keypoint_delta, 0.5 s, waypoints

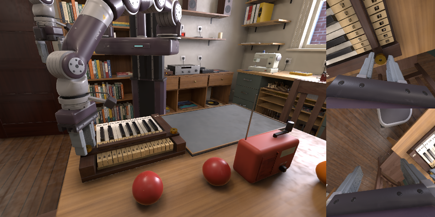R -448 46 661, 0 100 0, 96 0 -27, 94. L -218 260 363, 2 100 -1, -14 0 -99, 32. Base. Camera 341, 0 36 93, 100 -1 0

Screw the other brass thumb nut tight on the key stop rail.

R500500500500500500500500500 L501491499541501515457501490 B500500500
